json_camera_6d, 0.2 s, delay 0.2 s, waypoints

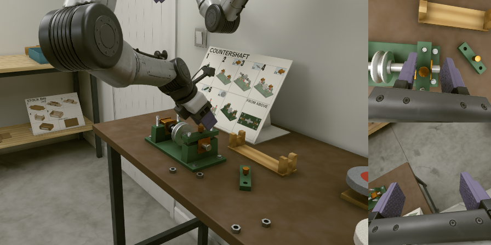R -108 -516 1356, -75 67 1, -27 -33 91, 94. L 59 -6 922, 51 65 57, 50 31 -81, 42. Base. Camera 437, 2 -94 -34
{"right": {"position": [-0.108, -0.516, 1.356], "rotation": [-0.608, -0.671, -0.424, -0.273, -0.325, 0.905], "gripper": 0.094}, "left": {"position": [0.059, -0.006, 0.922], "rotation": [0.694, -0.700, 0.169, 0.505, 0.306, -0.808], "gripper": 0.042}, "base": [0.000, 0.000, 0.000]}

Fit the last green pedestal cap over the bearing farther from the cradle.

{"right": {"position": [-0.108, -0.517, 1.356], "rotation": [-0.608, -0.671, -0.424, -0.273, -0.325, 0.905], "gripper": 0.094}, "left": {"position": [0.082, -0.013, 0.898], "rotation": [0.797, -0.583, -0.160, 0.064, 0.345, -0.936], "gripper": 0.042}, "base": [0.000, 0.000, 0.000]}
